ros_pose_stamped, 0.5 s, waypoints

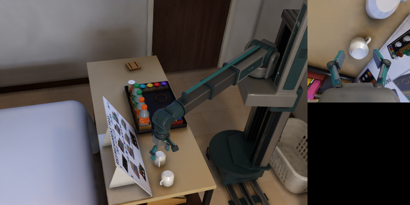R 628 562 61, 0 0 -100, 74 67 0, 78. Base. Camera 703 1532 1225, -3 -75 -66, -100 0 4
pose: {position: {x: 0.6284, y: 0.5619, z: 0.0611}, orientation: {x: 0.406, y: 0.914, z: 0.001, w: 0.001}}
gripper: {position: 0.0776}
base: {forward: 0.0000, left: 0.0000, turn_left: 0.000}

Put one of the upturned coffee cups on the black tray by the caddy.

pose: {position: {x: 0.6284, y: 0.5616, z: 0.0376}, orientation: {x: 0.406, y: 0.914, z: 0.002, w: 0.001}}
